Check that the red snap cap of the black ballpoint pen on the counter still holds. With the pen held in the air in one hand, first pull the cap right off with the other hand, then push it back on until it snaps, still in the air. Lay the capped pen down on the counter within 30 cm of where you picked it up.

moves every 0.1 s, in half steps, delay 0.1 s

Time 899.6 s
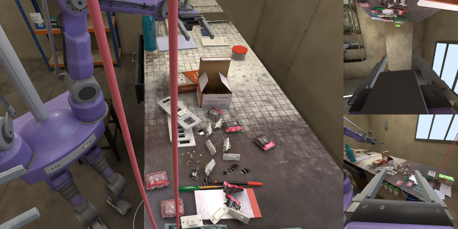C545 R440588291579510561561505421080e361550348 L524585425528515405595508529080e427551424

hold
R509502504501500504500 L499502494503500497500
R523506509503500512494 L496506482508500492500
R540512515505498521500 L495512468515498484500
R556516522507498529494 L493518459520498479500
R568520528506500534500 L491518453523500476500
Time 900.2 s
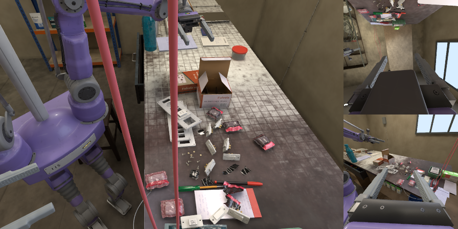C545 R447590294577517562560514421068e361550348 L524587420530520407595498530080e423551421

R573522531504500536493 L491518453525502476500
R575522530502502536500 L490518455526504478500
R578524529500502535492 L490518455524506478500
R581526533496504536500 L492516457523508476500
R586528534493504534492 L492518457523510476500
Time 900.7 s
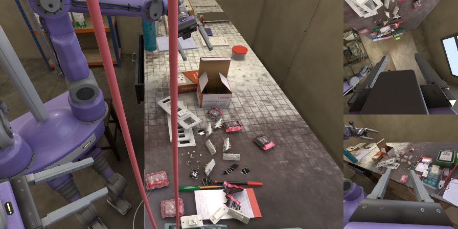C545 R467596302567540562552534422053e363551346 L521592407532534412593471523080e412550415

R588530534491506533500 L491516459523510476500
R589532531488508529493 L491516459524512478500
R589532531485510526500 L491516461522512479500
R589532531483510522495 L491514461521514477500
R591534531481512517500 L491514461521516477500
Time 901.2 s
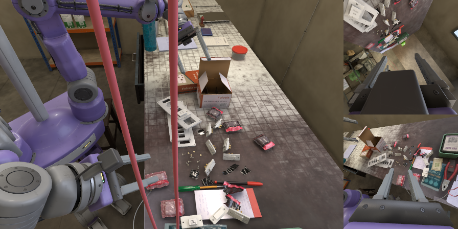C545 R491604311556564552536538415033e372553340 L519596396532546417585448504080e404550412

R591536531480514513496 L492514463522516479500
R591536529481514508500 L492514465520516479500
R588538527481514506500 L492514465519516477500
R588542527480516502500 L492514465519518477500
R588544527481516496500 L492512465518518480500
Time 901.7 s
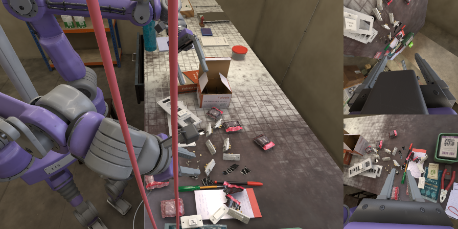C545 R516614319554577533521525406029e385558338 L517600386530555422571433480080e397551413

R588546525482516492500 L492512465518518480500
R585550524481518490500 L492512465517520478500
R581556523483518487500 L493512467517520478500
R576562520484516485500 L493512467516520478500
R565566514486516483500 L493512469516518480500
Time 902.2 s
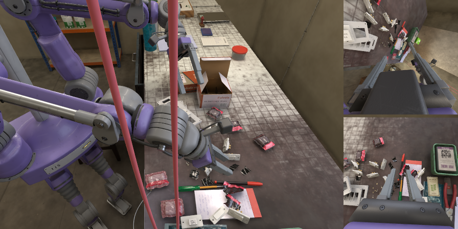C545 R539628326564576511507508401029e397564341 L515604377528562427551425457080e394551416

R551566509490514482500 L494510473514518480500
R532556505493510487500 L495506479509514486500
R517542502496506493500 L497504486506510490500
R508526500 L496502491505506493500
hold
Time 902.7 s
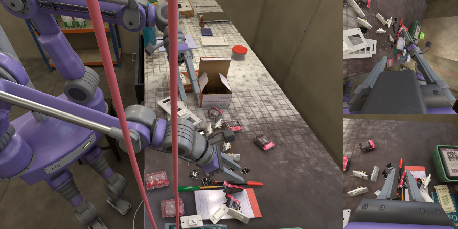C545 R549643328573568499498500400029e405570343 L513606371528565429533424444080e393551418

R500502500
hold
hold
R502502500498500500493
R516504500
R533508501
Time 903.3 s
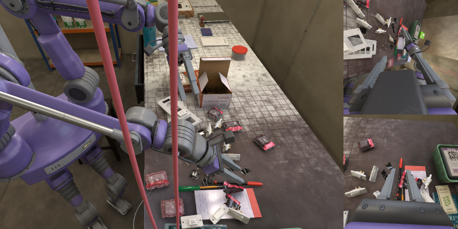C545 R550644328573569499498500400029e406570343 L513606370528565429533424443080e392551418

R545516500 L502502500
R551522501
R549528501
R541532501
R526532498
